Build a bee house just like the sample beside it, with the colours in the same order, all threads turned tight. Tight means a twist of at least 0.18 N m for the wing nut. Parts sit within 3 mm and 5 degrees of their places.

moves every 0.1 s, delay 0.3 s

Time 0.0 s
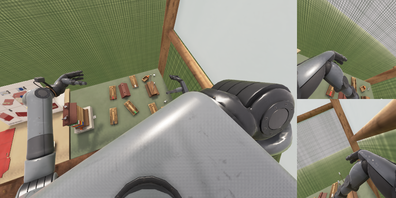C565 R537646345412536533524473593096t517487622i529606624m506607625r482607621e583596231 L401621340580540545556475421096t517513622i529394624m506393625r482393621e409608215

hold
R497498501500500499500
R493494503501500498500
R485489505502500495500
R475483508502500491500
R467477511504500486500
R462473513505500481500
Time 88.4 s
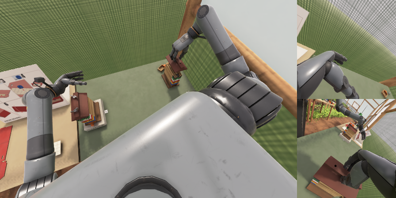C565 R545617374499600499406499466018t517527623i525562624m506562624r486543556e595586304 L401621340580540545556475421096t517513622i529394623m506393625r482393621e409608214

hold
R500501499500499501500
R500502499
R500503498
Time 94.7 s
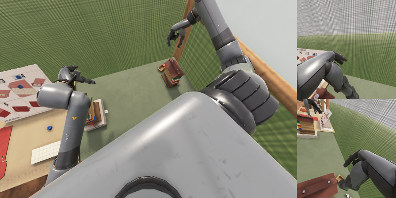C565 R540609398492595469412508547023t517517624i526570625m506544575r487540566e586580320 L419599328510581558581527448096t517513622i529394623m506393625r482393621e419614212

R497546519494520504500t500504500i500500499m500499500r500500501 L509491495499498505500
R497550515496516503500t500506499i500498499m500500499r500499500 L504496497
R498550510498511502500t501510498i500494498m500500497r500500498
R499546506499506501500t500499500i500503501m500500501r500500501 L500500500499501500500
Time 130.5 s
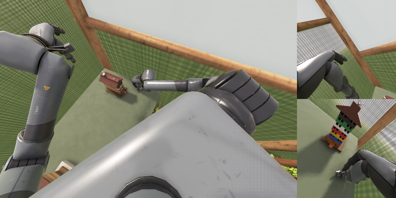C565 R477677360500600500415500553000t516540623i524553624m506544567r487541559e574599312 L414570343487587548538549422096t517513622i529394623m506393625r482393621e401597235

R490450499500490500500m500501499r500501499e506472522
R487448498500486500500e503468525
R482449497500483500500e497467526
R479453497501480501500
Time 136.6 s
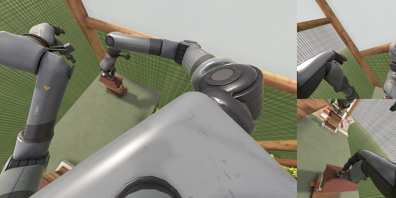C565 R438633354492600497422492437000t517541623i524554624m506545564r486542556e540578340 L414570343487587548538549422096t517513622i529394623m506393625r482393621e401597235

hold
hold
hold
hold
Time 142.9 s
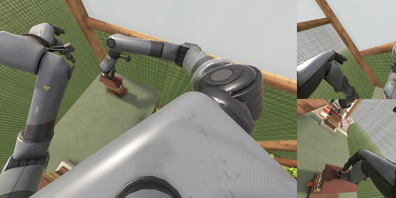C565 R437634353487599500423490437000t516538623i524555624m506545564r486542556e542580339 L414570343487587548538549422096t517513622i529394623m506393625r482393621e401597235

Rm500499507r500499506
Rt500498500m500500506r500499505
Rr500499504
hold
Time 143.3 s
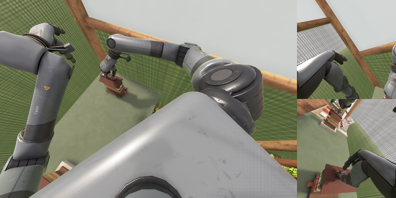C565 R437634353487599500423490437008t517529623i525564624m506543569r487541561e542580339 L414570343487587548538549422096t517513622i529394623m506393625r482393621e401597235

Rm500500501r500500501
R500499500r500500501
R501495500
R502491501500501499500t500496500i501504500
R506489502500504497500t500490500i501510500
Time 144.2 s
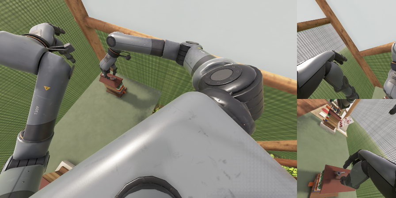C565 R439630354490600500420492440019t517522624i526572624m506544575r487540567e545577340 L414570343487587548538549422096t517513622i529394623m506393625r482393621e401597235

R509500503500506497500 L500501499
R505500502500503498500 L503505496499501501500
R501500500 L506511491498502502500
L511520484495503506500
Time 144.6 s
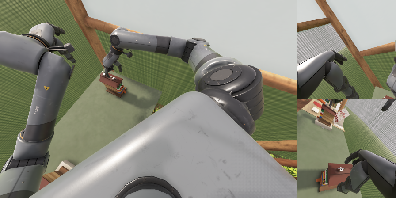C565 R445628356498600500413498451047t517503624i528590625m506544575r487540567e548575340 L414570343487587548538549422096t517513622i529394623m506393625r482393621e401597235

L516528479491506509500t500498501i500502501m500503500r500503500
L520532478488509513500t500492502i499508501m500508500r501508500
L521534479487510517500t500489501i499511501m500512500r501512500
L520534482486511519500t500492501i499506500m500505500r500505500
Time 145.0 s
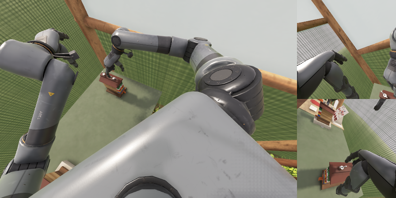C565 R446628357500600500411500454052t517500624i528593625m506544575r487540567e550575340 L416575339484588545534548419096t517513622i529394623m506393625r482393621e401599231

L518532486487511520500t500495500i500504500m500505500r500505500
L518531488488512522500t500497500m500502500
L518531490489512523500t500491501i500506501m500504500e493491503
L518532492491512523500t500499500i500501500m500501500e494492505
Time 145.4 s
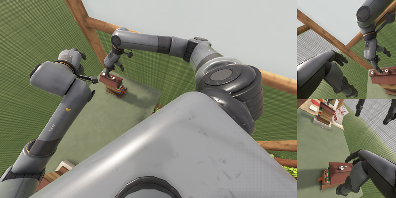C565 R446628357500600500411500454052t517500624i528593625m506544575r487540567e549575340 L425592329465589530507535407082t517502624i528404625m506403625r483403621e398598225

L518533494493512523500t500502500
L519535496495512524500
L520537498496511524500
L521541501497510521500
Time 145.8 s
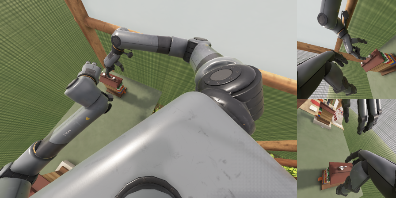C565 R446628357500600500411500454052t517500624i528593625m506544575r487540567e549575340 L432605325440576527481519404074t517497624i528408625m506406625r483406621e396595226

L521544504499509517500e511506513
L522545509500506511500
L522546514500503506500
L522547520
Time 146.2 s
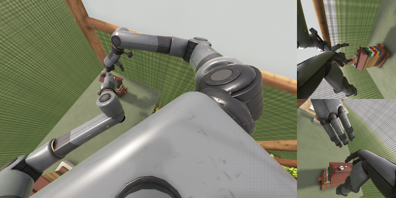C565 R446628357500600500411500454052t517500624i528593625m506544575r487540567e549575340 L441622325423554534462504408078t517500624i528407625m506406625r483406621e400597231

L522546524e529511521
L520543527
L517540529
L512533526
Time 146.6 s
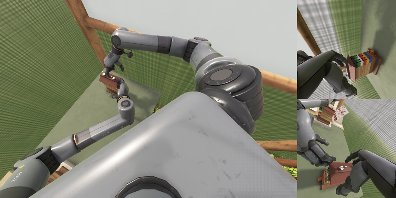C565 R446628357500600500411500454052t517500624i528593625m506544575r487540567e549575340 L450642332419546537458500409078t517501624i528407625m506406625r483406621e412603239

L506525521
L500515513
L497507506
L497503502
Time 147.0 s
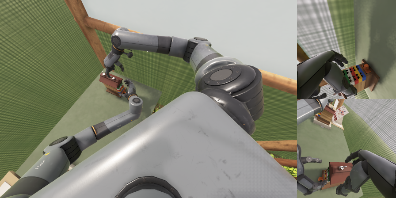C565 R446628357500600500411500454052t517500624i528593625m506544575r487540567e549575340 L457658344419546537458500409078t517501624i528406625m506406625r483406621e424606247

hold
hold
hold
L495499503t500499500i500503500m500503500r500503500
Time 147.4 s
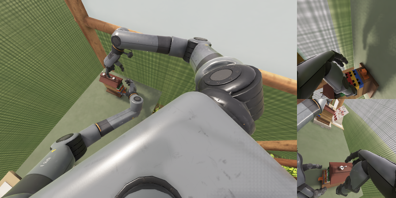C565 R446628357500600500411500454052t517500624i528593625m506544575r487540567e549575340 L456661346420547537458500409078t517501624i528406625m506406625r483406621e425606248

L489500506t500498500i500502500m500501500
L484501508t500488501i500507501m500504500
L482502510499501500500t500498500i500501500m500502500
L482505510t500493500i500505500m500503500
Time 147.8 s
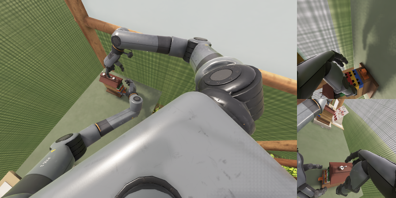C565 R446628357500600500411500454052t517500624i528593625m506544575r487540567e549575340 L454661347420547537458500409076t517500624i528408625m506407625r483407621e424605248

L483507508t500494500i500504500m500503500r501506500e496496504
L487507506t500490500i500506500m500504500r501507500e497496504
L490506505t500489500i500506500m500505500r501508500
Lt500488499i500506499m500505499
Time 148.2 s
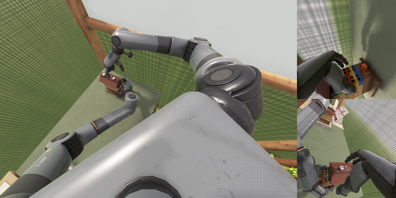C565 R446628357500600500411500454052t517500624i528593625m506544575r487540567e549575340 L448662351420547537457499410068t517496624i527411625m506409625r483408621e422604249

L499501501t501487498i500507499m500506499r500505500
Lt501486498i499508499m500506499r500505500
Lt501484498i499511499m500506500r501506500
Lt501482498i499512499m500506500r500502500
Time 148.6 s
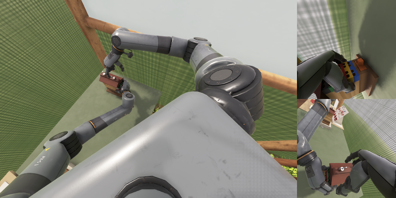C565 R446628357500600500411500454052t517500624i528593625m506544575r487540567e549575340 L444665353420547537457499410056t517489624i527418625m506415624r484417621e421603250

Lt501480498i499513499r500502500
Lt501479497r500502500
Lt502477497
Lt502476496i499513498m500505499r500503499
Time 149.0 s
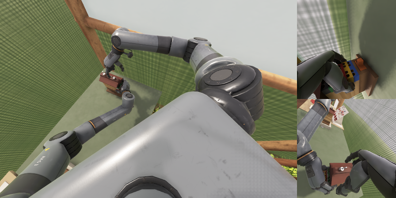C565 R446628357500600500411500454052t517500624i528593625m506544575r487540567e549575340 L443665353420547537457499410053t517489624i527419625m506419624r485421621e421603250

hold
Lt502474496i499515498m500506499
L501502501
L501505500t502472495i499516498m500507499
L501507500
L500507500t504470494i499516497
L500505501500500500500t507469494m500508498
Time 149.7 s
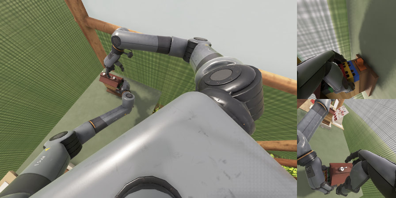C565 R446628357500600500411500454052t517500624i528593625m506544575r487540567e549575340 L444665353420547537457499410052t516489624i527420625m506420624r485422621e422603250

hold
Lt508467493i499516497m500509498r500503500
Lt508465492
R500501502500499500500
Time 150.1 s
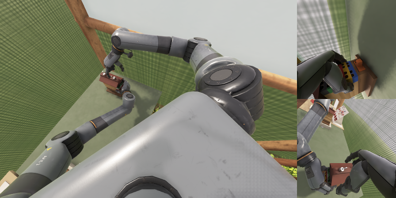C565 R446628357500600500411500454052t517500624i528593625m506544575r487540567e549575341 L444666353420546537458500409051t513489623i526422624m506420624r485422621e423603250

R500502503500495500500 L500506500t509464492i499518497
R500504504500492500500 Lt509463491m500510498r500504500
R500507504500492500500 Lt510462491i498519497r500504500
R500510503500493500500 L500507501t510461490i498520496r500504500
R500511502 Lt510460490m500511498
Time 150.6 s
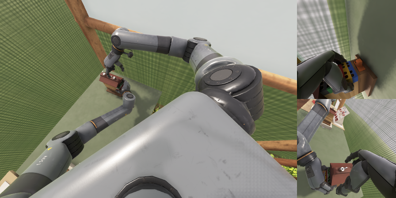C565 R446629357499600500414500449052t517500624i528593625m506544575r487540567e547575341 L444666354419546538458500409051t514488623i526421624m506420624r485422621e423603250

R500511504
R497508511 L499506500t506460490i498521496r500506499
R494503518
R499500520
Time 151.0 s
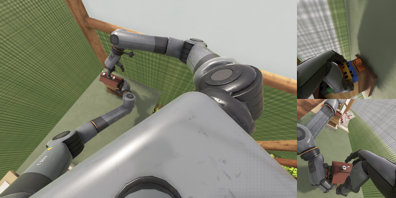C565 R446632358499600500418500443052t517500624i528593625m506544575r487540567e546576341 L444666354419546538458500409051t514488623i526422625m506420624r485422621e423603251

R507500518 L499506500
R515501512i500498501e509495502
R520502505i500496501
R519502495i499494501 L499507500
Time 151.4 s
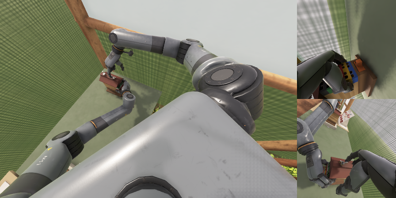C565 R445634363499600500418499443053t517500624i528595624m506544575r487540567e542577341 L444666353420546538458500409050t513488623i526422625m506420624r485422621e423603250

R514502486
R504501482i499495501
R495501482
R486501487 Lt509460490
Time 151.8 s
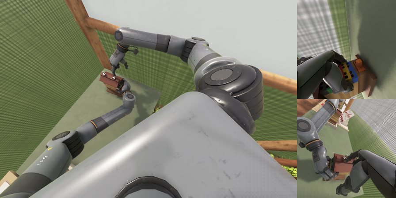C565 R453634364499600501418500443052t517500624i528593625m506544575r487540567e550575340 L444666353420546538458500409050t512489623i526423625m506420624r485422621e423603250

R481502494i500503500
R480501505i501505499
R484500514i501507499
R492500520500500500500i501506499
